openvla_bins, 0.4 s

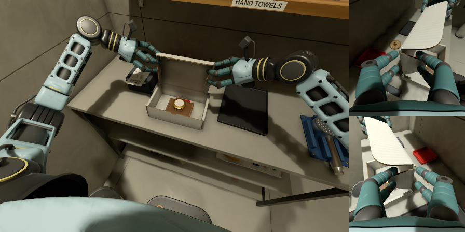R 144 -152 494, -64 -17 75, 67 -61 43, 34, tips 19 -25 131, 19 25 131, -19 25 131, -19 -32 132. L -70 -209 535, 86 23 45, 8 81 -58, 34, tips 19 25 131, 19 -25 131, -19 -25 131, -19 31 132. Base. Head 16 54. Camera 504, 0 -59 -81

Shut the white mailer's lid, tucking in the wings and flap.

115 155 121 145 132 92 77 128 128 128 128 128 128 128 128 128 128 132 128 123 156 120 156 135 154 77 128 128 128 128 128 128 128 128 128 128 124 128 128 128 128 128 128
